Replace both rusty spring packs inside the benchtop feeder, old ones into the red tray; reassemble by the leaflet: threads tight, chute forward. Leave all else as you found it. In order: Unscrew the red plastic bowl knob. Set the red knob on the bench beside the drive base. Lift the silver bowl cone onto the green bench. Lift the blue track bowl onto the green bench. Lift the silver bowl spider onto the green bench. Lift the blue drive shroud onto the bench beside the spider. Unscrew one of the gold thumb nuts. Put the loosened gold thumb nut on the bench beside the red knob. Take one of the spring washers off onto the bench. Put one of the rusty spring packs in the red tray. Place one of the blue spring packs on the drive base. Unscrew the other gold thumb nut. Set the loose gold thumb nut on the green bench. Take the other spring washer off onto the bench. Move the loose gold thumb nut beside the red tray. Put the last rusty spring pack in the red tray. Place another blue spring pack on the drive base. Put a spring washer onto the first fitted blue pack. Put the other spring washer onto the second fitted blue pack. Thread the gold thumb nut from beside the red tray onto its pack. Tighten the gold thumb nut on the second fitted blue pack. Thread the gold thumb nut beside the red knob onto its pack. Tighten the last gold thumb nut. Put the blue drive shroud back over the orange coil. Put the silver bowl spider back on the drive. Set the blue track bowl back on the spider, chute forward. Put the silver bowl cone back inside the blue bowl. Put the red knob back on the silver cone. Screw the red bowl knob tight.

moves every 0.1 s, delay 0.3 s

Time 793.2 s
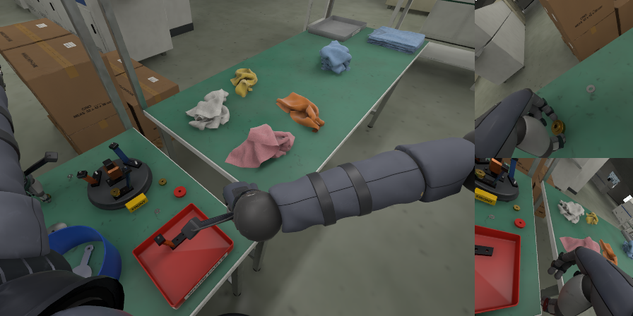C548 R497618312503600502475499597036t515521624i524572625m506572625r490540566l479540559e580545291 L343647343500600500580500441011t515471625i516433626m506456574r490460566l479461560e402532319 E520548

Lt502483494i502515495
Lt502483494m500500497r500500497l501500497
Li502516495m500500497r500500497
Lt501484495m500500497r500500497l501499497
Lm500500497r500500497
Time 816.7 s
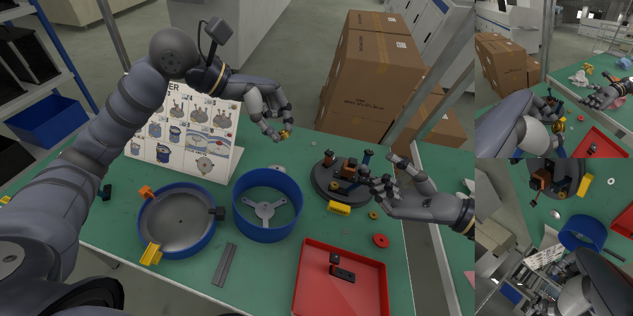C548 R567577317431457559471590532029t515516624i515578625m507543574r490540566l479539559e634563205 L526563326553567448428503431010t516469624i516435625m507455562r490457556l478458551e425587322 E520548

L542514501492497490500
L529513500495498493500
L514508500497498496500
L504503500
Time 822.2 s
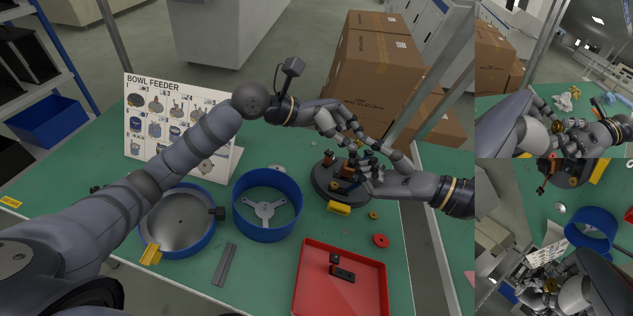C548 R559572324430458558471591531011t515528624i515564625m507544564r490541558l479541552e634563217 L557570326569542441433504425012t515471624i516433625m507455562r490457556l478458551e445599317 E520548

Rr500501499 L489494509i499496500m500501506r500501504l501502505
Rm500500499 L480488516m500499507r500502507l500501504
Rt501507498i501492498r500501499 L476485519m500500506l500501503
L476485520m500500505r500500503l500500502
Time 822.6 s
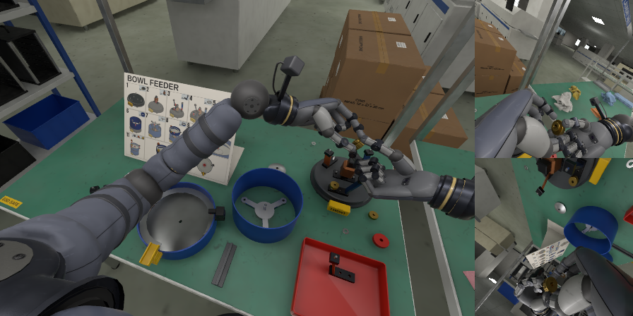C548 R559572324430458558471591531011t515528624i515564625m507545563r490542557l478542552e634563217 L555569328569542441434504425021t515478624i515427625m507456566r490459559l478459553e443598318 E520548

L476486520m500501504r500500502
L478487519r500500502l500500502
L487491512
Lr500500502l500500502
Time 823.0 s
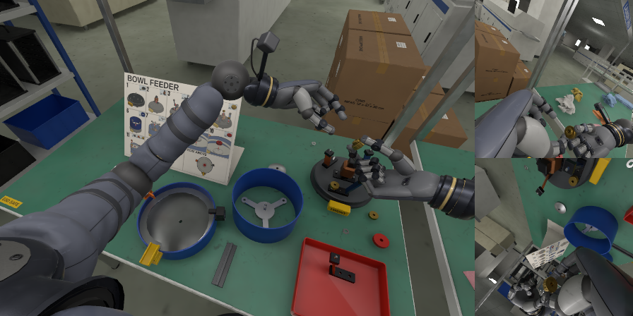C548 R559572324430458558471591531011t515528624i515564625m507545563r490543556l478542551e634563216 L545563337569542441434504425023t515479624i515427625m507456573r490459564l478460557e437594320 E520548

L500500500
hold
Ll501501501
hold
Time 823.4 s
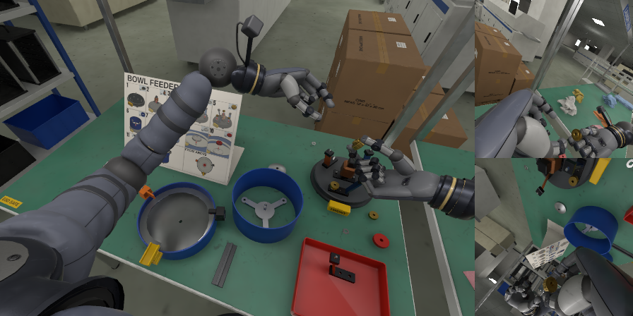C548 R559572324430458558471591531011t515528624i515564625m507545563r490543556l478542551e634563216 L541560340569542441433504425023t515479624i515427625m507456574r490459566l478460559e436592321 E520548

R500501500503498497500
R501504500508494492500
R501509501512491487500
R502512501516488483500
R502515501519486480500
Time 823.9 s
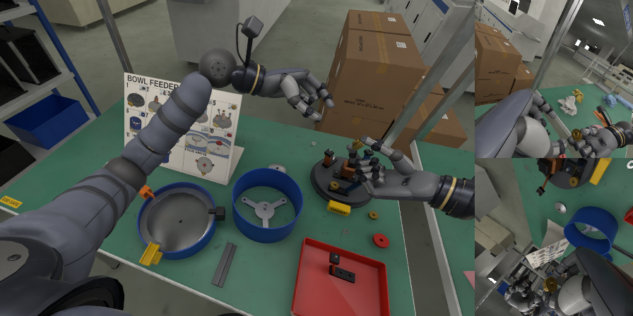C548 R559572324427459555474591533011t515528624i515564625m507545563r490543556l478542551e634564217 L541560340569542441433504425023t515479624i515427625m507456574r490459566l479461560e436592321 E520548

R501516501520485479500
R500516501519485479500
R500516500519486478500m500500501e498502512
R500517500518486478500t501509498i502490497
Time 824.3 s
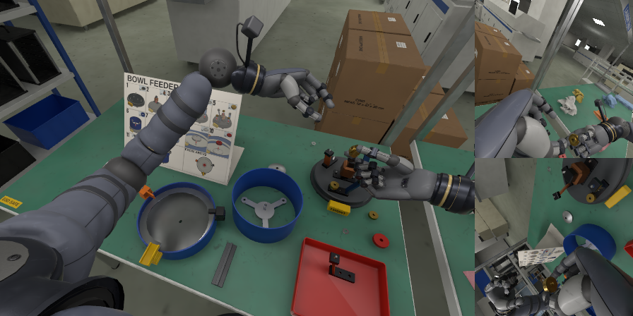C548 R559578323410470530489585552011t515528624i515564625m507545563r490543556l478542551e632570220 L541561340569542441433504425023t515479624i515427625m507456574r490459566l479461560e436592321 E520548

R500517500518485478500t500508499i501491498
R499517500518485477500t501510498i502490497
R499517500518486477500t500508498i501492498m500500499
R498517499517486477500t501510497i502490497
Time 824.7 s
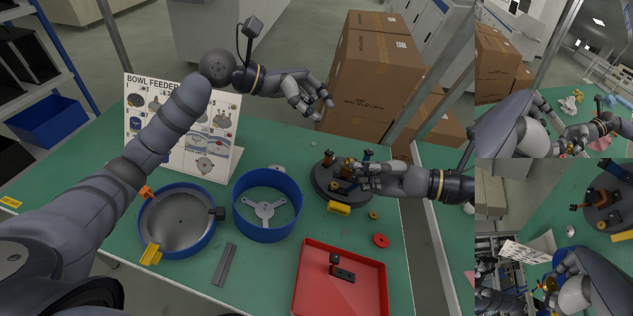C548 R559587323400496504500569572011t515528624i515564625m507545563r490543556l478542551e631572226 L541561340569542441434504425023t515479624i515427625m507456574r490459566l479461560e436592321 E520548

R498518499517485477500t501512497i502488497
R497519498517485476500t501513496i502487496
R497520498516486476500t501508498i501492498l500500499
R497520498516486476500t501509498i501490497
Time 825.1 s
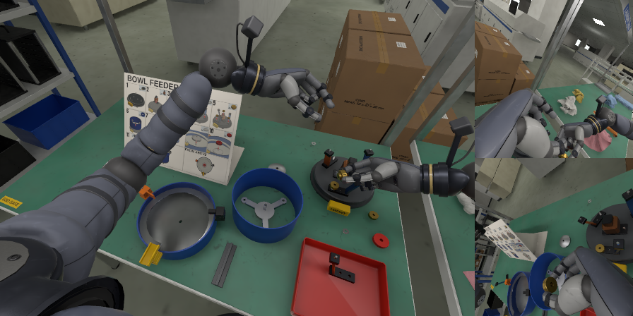C548 R558596322406532486503547588011t515529624i515564625m507545562r490543556l478542551e630572231 L541561340569542441433504425023t515479624i515427625m507456574r490459566l479461560e436592321 E520548

R496521497516485476500t501506499i501492498
R496522497515485476500t501509498i501491497e499495509
R495525497515485475500t501507498i501493498m499500501l500500501
R495527497515486475500
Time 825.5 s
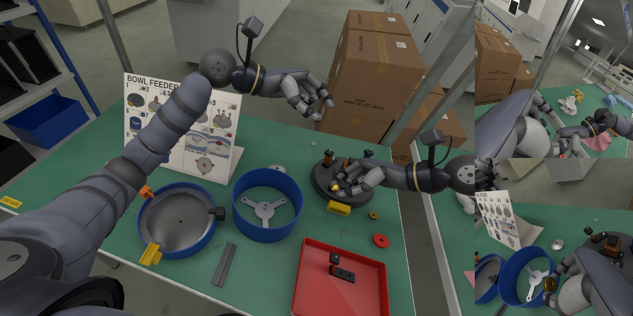C548 R558606321428566479495524597011t515528624i515564625m507545562r490543556l478542551e629571235 L541561340569542441433504425023t515479624i515427625m507456574r490459566l479461560e436592321 E520548

R495529496514486475500t501509498i501492498
R496533496514485475500t501508498i501493498l501500500
R495538496514485475500
R496541496512488479500r500500501
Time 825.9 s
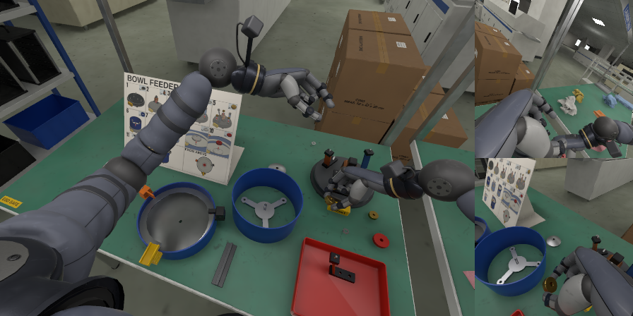C548 R557618320462591485479507597011t515528624i515564625m506545563r490543556l478542551e628571238 L541560340569542441433504425023t515479624i515427625m507456574r490459566l479461560e436592321 E520548

R497540497508492485500i501492498
R499530498504495491500
R500514499
R500503500501500499500
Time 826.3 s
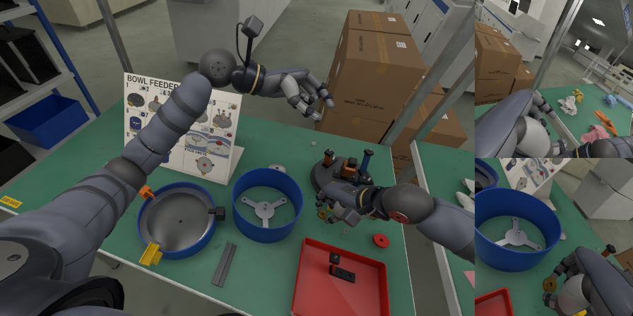C548 R557635319496600498461500592011t515528624i515564625m506545563r490543556l478542551e625578241 L541560340569542441433504425023t515479624i515427625m507456574r490459566l479461560e436592321 E520548

hold
hold
hold
R501506501
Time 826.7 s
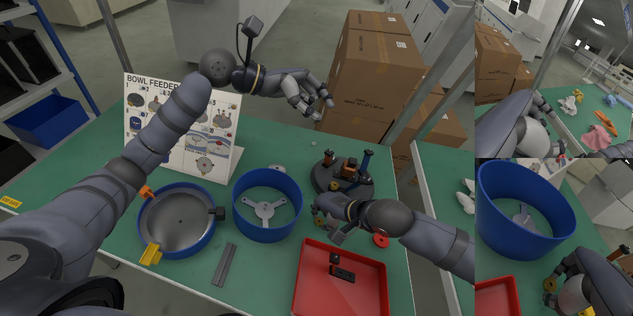C548 R557641318502600501458500591011t515528624i515564625m506545563r490543557l478542551e624580241 L541560340569542441433504425023t515479624i515427625m507456574r490459566l479461560e436592321 E520548

R502513501
R501514500500500501500
R501510500t500505499i501494499
R500504500t500502500i500498500
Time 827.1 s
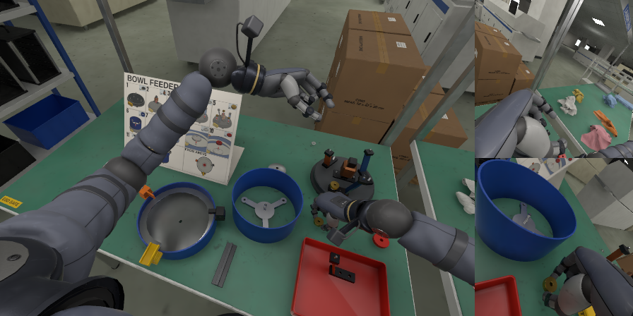C548 R557643319502600501459500591011t515528624i515564625m506545563r490543557l478542551e623581241 L541560340569542441433504425023t515479624i515427625m507456574r490459566l479461560e436592321 E520548

Rt500499500i500501500
Rt500498500i500502500
R500498500t500497500i500503500
R500491500t500496500i500504500
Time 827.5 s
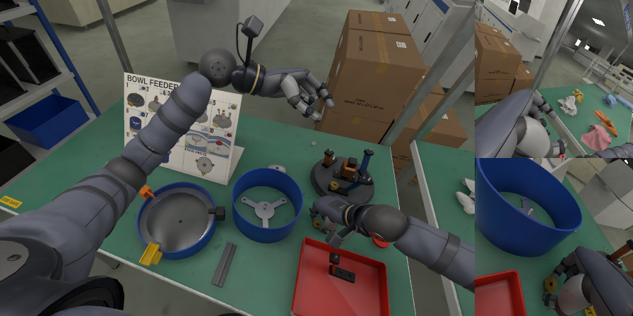C548 R557646319501600501459500591012t515528624i515565626m506545563r490543557l478542551e623582240 L541560340569542441433504425023t515479624i515427625m507456574r490459566l479461560e436592321 E520548

R500484500t500495500i500506500m500498503r500500503l500499501e504489502
R500476500i500505500m500499504r500498506l501498505
R500473500t500497500i500504500m500498508r500499504l500499504
R500482499m500500506r500500503l500499503
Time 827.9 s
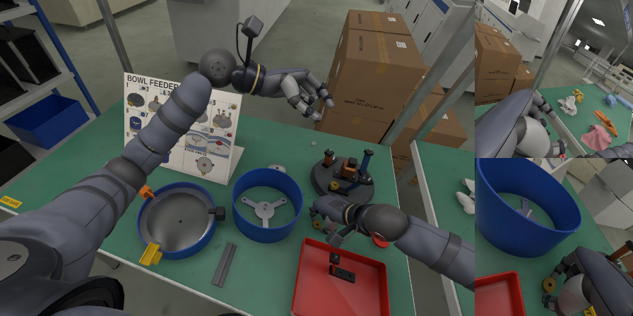C548 R557643319501600501459500591017t515524624i515568626m506545563r490543557l478542551e624580241 L541560340569542441433504425023t515479624i515427625m507456574r490459566l479461560e436592321 E520548

R500493500m500500506r500500502l500500502
R500499500m500500502
Rm500500502r500500502
Rr500500502l500500502
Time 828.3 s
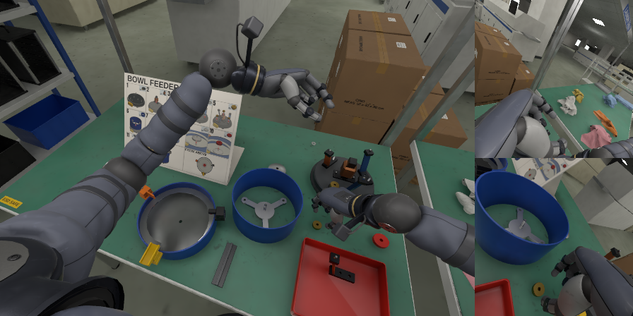C548 R558635319501600501459500591022t515521624i515573626m506543571r490542562l478540555e625576241 L541561340569542441433504425023t515479624i515427625m507456574r490459566l479461560e436592321 E520548

Lt500504501i500495501m499500505
Rm500501501r500499501 Lt500513502i502484502m498495523
Rr500499501l501500501 Lt500524501i505475501m498472544
Lt500527498i505475498m500449545
Lt500520497i503484497m503447528
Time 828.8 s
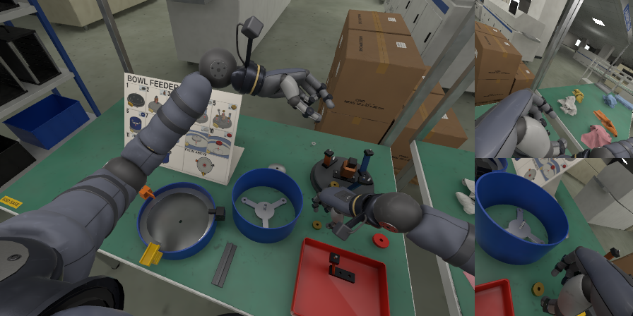C548 R558635319501600501459500591023t515521624i515574626m506543573r490541565l478540558e625576241 L541561340569542441433504425026t515482625i515424626m506457577r490459566l479461560e436592321 E520548

Li504492498m501461508
Lm501481500
hold
L501500501501500501500t500495501i501503501m500503499
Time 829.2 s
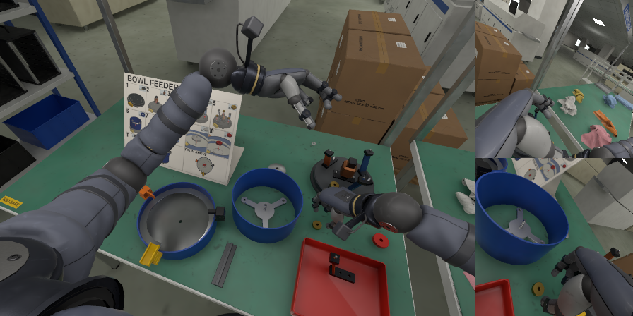C548 R558635319501600501459500591023t515521624i515574626m506544574r490540566l479540559e625576241 L541561340569542441433504425094t515510624i521396625m506406626r490459566l479461560e436592321 E520548

L508504507506501506500i500506501
L517509513512502513500t500491501i500510501m500508500
L526518519517504519500t500488500i500513500m500512500
L531525523521504523500t500497500i501500500m500502500
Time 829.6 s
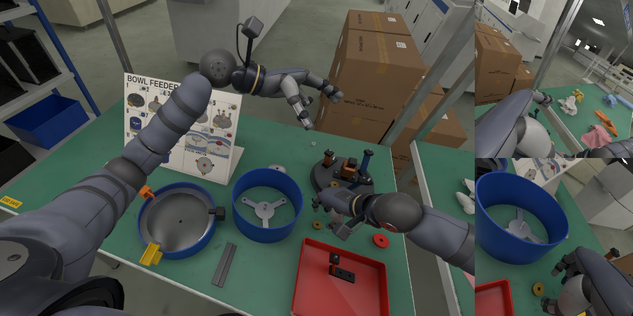C548 R558635319501600501459500591023t515521624i515574626m506544574r490540566l479540559e625576241 L542561340568544442433504426096t515509624i524396625m507396625r490459566l479461560e437591322 E520548

L533531525523504524500t500491501i500502501m500504500r500500498l500500499
L533536525524504524500t500495500i500506500m500505500r500501500l500499500
L533542524525504524500t500489500i500510500m500512500l500499500
L533547523525504523500t500491499i500508499m500512500r500500501l500500501
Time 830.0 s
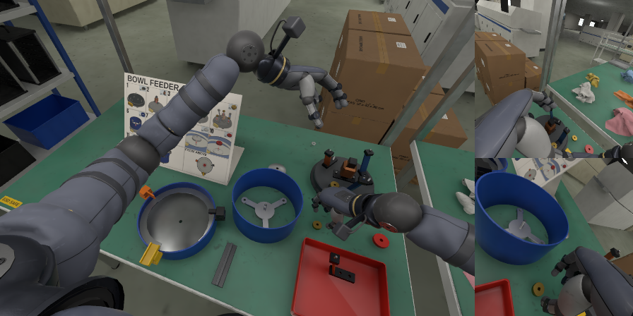C548 R557635319501600501459500591023t515521624i515574626m506544574r490540566l479540559e625576241 L552571349548575454428503431080t515500624i524405626m507405625r490459566l479461560e451577329 E520548

L531553521523504520500t500490500i500510500m500512500
L526556518520503516500t500490500i500511500m500512500
L517552512514502511500t500491500i500512500m500505500
L509542506508501506500t500498500i500505500m500505500
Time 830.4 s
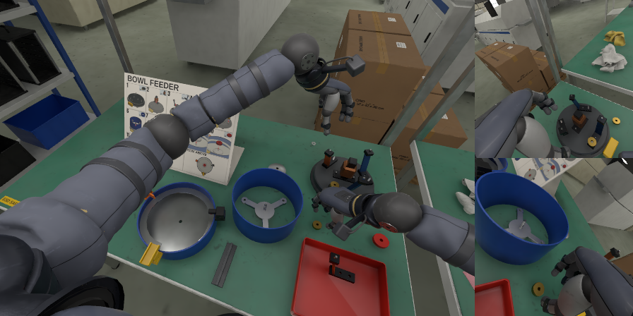C548 R558635319501600501459500591023t515521624i515574626m506544574r490540566l479540559e625576241 L565591361515597483423500437058t515489624i524414626m507417625r490460566l479461560e469569329 E520548

L503525502504500502500t500498500i500504500m500503500
L501509500t500498499i500502499r500500499l500500499
L500501499t500498500i500502500
Lt500495499i500503499m500503499
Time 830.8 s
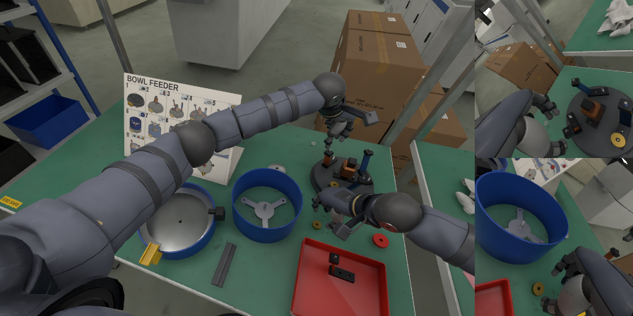C548 R557635319501600501459500591023t515521624i515574626m506544574r490540566l479540559e625576241 L571611366500600499421499439040t515481625i524426626m507425625r490460566l479461560e476573325 E520548

L500502500t500500501i500499500m499500500
L500510499t500501500i500499500
L499518499m500499500r500500501
L499518499t500501500
